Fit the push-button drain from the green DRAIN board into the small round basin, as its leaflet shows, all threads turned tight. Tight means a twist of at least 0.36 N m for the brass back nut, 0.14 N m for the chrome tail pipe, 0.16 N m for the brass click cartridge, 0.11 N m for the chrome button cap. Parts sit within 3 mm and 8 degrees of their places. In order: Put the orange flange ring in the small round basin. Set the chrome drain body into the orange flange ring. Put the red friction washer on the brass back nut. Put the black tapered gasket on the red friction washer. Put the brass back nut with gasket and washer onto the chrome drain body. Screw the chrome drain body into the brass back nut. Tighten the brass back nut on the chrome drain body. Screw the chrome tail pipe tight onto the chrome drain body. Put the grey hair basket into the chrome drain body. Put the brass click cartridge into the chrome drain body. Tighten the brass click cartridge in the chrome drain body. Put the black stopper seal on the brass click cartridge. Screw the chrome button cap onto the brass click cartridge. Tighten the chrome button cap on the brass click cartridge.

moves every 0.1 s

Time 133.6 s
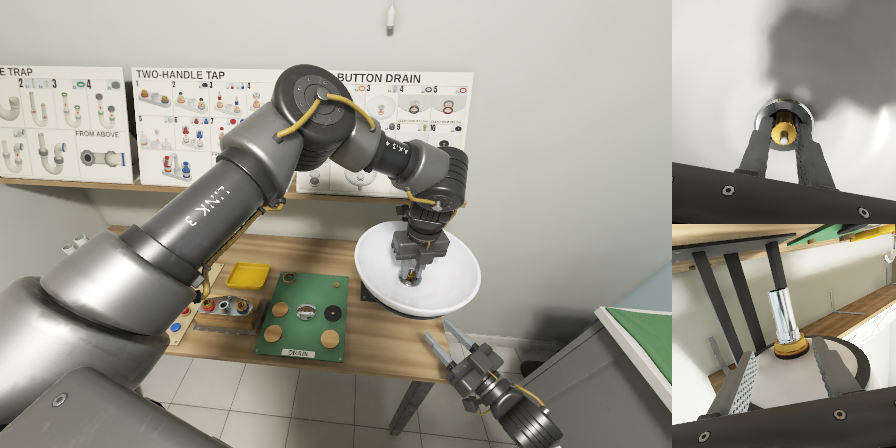C539 R559643328449500586414500449056e614634208 L546622350500600500600500509024e490525334 E521540

L500500500500558500500e501500499
L500500500500558500500e500501500
L500500500500558500500e500502501
L500500500500558500500e500500500
L500500500500558500500e501499499
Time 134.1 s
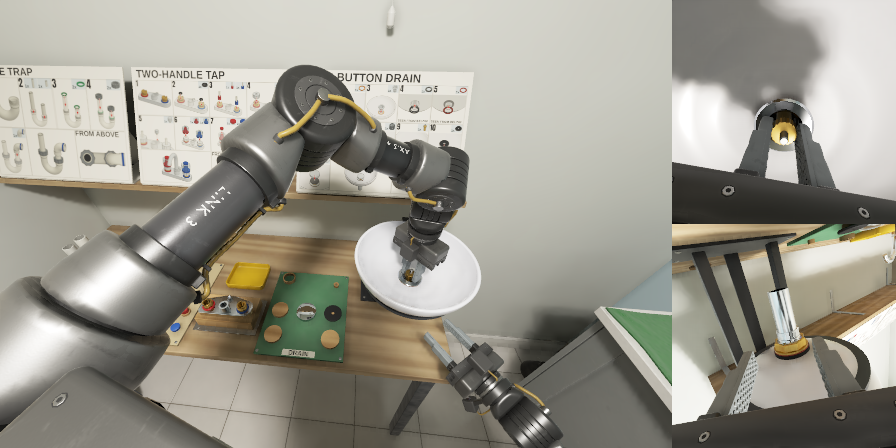C539 R560643327449500586414500449056e614634207 L546622350500600500550500413024e491525334 E521540

L500500500500558500500e500500500
L500500500500558500500e500502501
L500500500500558500500
L500500500500557500500e500499499
L500500500500558500500e499502501
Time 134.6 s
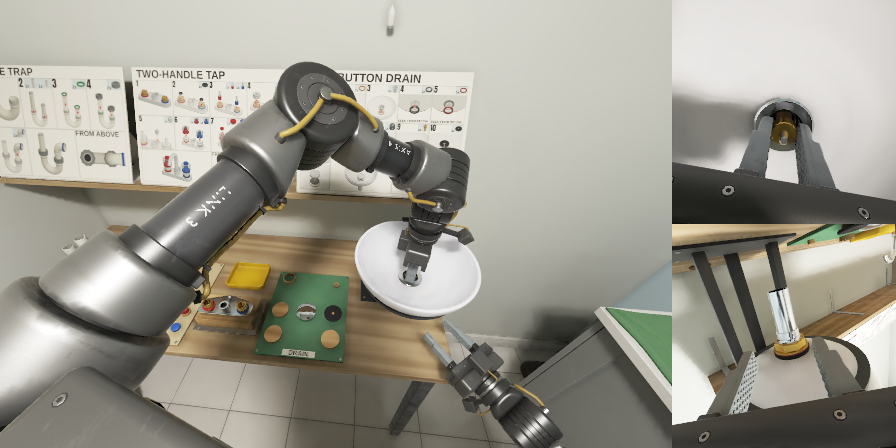C539 R559643327449500586414500449056e614634208 L546622350500600500451500413024e491525333 E521540

L500500500499558500500e500502501
L500500500499558500500e501498499
L500500500500553500500
L500500500500536500500
hold
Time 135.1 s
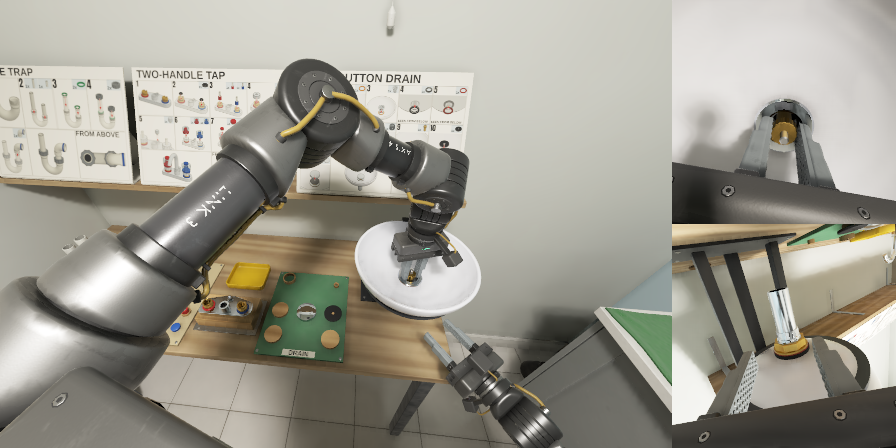C539 R560643328449500586414500449056e614634208 L546622350500600500401500484024e491524333 E521540

hold
hold
L500500500500501500510
L500500500500497500509
L500500500500478500500
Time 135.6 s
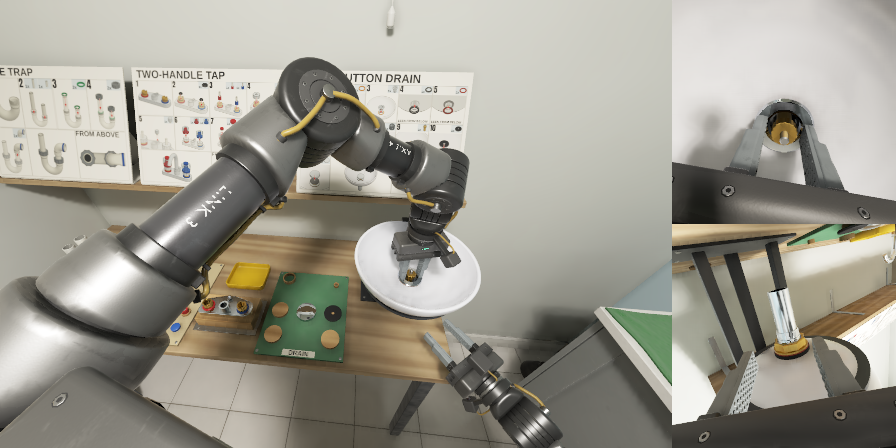C539 R559643327449500586414500449056e613634208 L546622350500600500402500482033e491523332 E521540

L500500500500456500500
L499500500500445500500
L499500500500443500500
L500500500500442500500
L500500500500442500500
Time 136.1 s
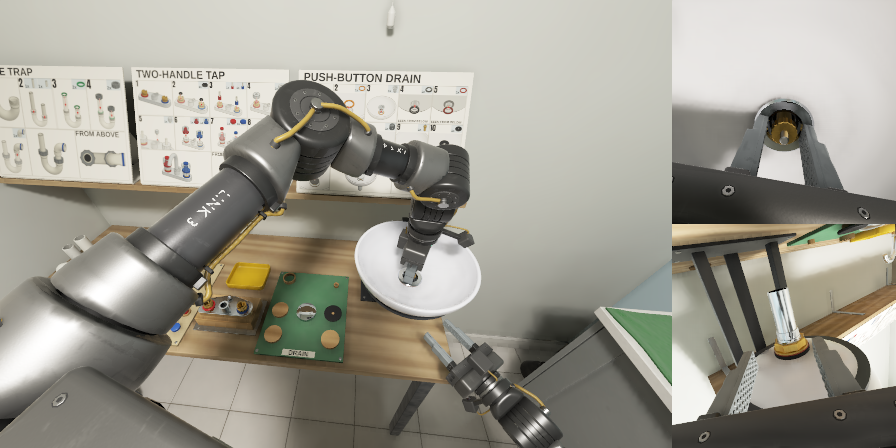C539 R560643327449500586414500449056e614634207 L546622350500600500459500409033e489530336 E521540

L500500500500442500500
L500500500500442500500
L500500500500443500500e500507502
L500501499500443501500e500499499
L500500500500442501500e500498499
